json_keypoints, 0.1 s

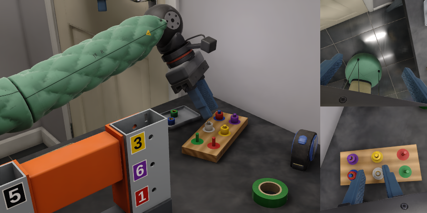R 865 -289 69, 44 -23 -87, -47 -88 0, 32. L 642 0 254, 0 0 -100, 0 -100 0, 110. Camera 706 -1126 507, 5 89 -45, 100 -8 -4
{"right": {"points": [811.7, -260.8, 172.6, 877.0, -265.8, 68.8, 852.7, -311.6, 68.6]}, "left": {"points": [641.7, -0.6, 374.2, 641.5, -65.3, 254.1, 641.5, 64.7, 254.3]}}

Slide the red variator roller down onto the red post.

{"right": {"points": [822.3, -245.7, 175.2, 887.7, -250.9, 71.4, 863.3, -296.7, 71.3]}, "left": {"points": [641.8, -0.3, 374.0, 641.7, -65.2, 254.0, 641.6, 64.8, 254.1]}}
